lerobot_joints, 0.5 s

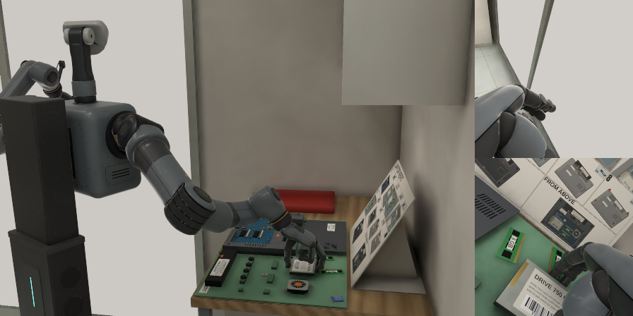R joints -29 62 -5 119 14 -71 93, 385 -512 28, 0 1 -100, 47 -88 -1, 68, tips 17 5 124, 27 89 125, 6 89 125, -13 40 66. L joints -41 54 86 133 -104 102 -66, 310 477 412, 75 -20 -63, 12 -90 43, 96, tips 17 13 122, 29 -106 123, 6 -107 125, -18 -107 121. Torso joints 683. Base. Camera -747 -1243 666, 74 63 -23, 65 -76 -3
{"right_j1.pos": -29.5, "right_j2.pos": 62.0, "right_j3.pos": -4.8, "right_j4.pos": 118.6, "right_j5.pos": 13.7, "right_j6.pos": -71.3, "right_j7.pos": 93.4, "right_grip.pos": 70, "right_thumb_x.pos": 17.0, "right_thumb_y.pos": 4.7, "right_thumb_z.pos": 123.8, "right_index_x.pos": 27.4, "right_index_y.pos": 88.7, "right_index_z.pos": 124.9, "right_middle_x.pos": 5.6, "right_middle_y.pos": 88.7, "right_middle_z.pos": 124.9, "right_ring_x.pos": -13.1, "right_ring_y.pos": 40.2, "right_ring_z.pos": 66.5, "left_j1.pos": -41.2, "left_j2.pos": 54.4, "left_j3.pos": 85.6, "left_j4.pos": 133.1, "left_j5.pos": -103.9, "left_j6.pos": 101.7, "left_j7.pos": -66.3, "left_grip.pos": 100, "left_thumb_x.pos": 16.8, "left_thumb_y.pos": 12.6, "left_thumb_z.pos": 122.0, "left_index_x.pos": 29.1, "left_index_y.pos": -106.0, "left_index_z.pos": 123.5, "left_middle_x.pos": 5.6, "left_middle_y.pos": -106.9, "left_middle_z.pos": 124.6, "left_ring_x.pos": -18.0, "left_ring_y.pos": -107.0, "left_ring_z.pos": 121.0, "t1.pos": 683.0, "forward.pos": 0.0, "left.pos": 0.0, "turn_left.pos": 0.0}

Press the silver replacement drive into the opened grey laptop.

{"right_j1.pos": -29.5, "right_j2.pos": 62.0, "right_j3.pos": -4.8, "right_j4.pos": 118.7, "right_j5.pos": 13.8, "right_j6.pos": -71.3, "right_j7.pos": 93.4, "right_grip.pos": 52, "right_thumb_x.pos": 17.9, "right_thumb_y.pos": 24.3, "right_thumb_z.pos": 122.8, "right_index_x.pos": 26.4, "right_index_y.pos": 79.8, "right_index_z.pos": 124.9, "right_middle_x.pos": 5.6, "right_middle_y.pos": 78.9, "right_middle_z.pos": 123.5, "right_ring_x.pos": -13.2, "right_ring_y.pos": 40.3, "right_ring_z.pos": 61.7, "left_j1.pos": -41.2, "left_j2.pos": 54.4, "left_j3.pos": 85.6, "left_j4.pos": 133.1, "left_j5.pos": -103.9, "left_j6.pos": 101.7, "left_j7.pos": -66.4, "left_grip.pos": 100, "left_thumb_x.pos": 16.8, "left_thumb_y.pos": 12.6, "left_thumb_z.pos": 122.0, "left_index_x.pos": 29.1, "left_index_y.pos": -105.9, "left_index_z.pos": 123.5, "left_middle_x.pos": 5.6, "left_middle_y.pos": -106.9, "left_middle_z.pos": 124.6, "left_ring_x.pos": -18.0, "left_ring_y.pos": -107.0, "left_ring_z.pos": 121.0, "t1.pos": 683.0, "forward.pos": 0.1, "left.pos": 0.0, "turn_left.pos": 0.0}
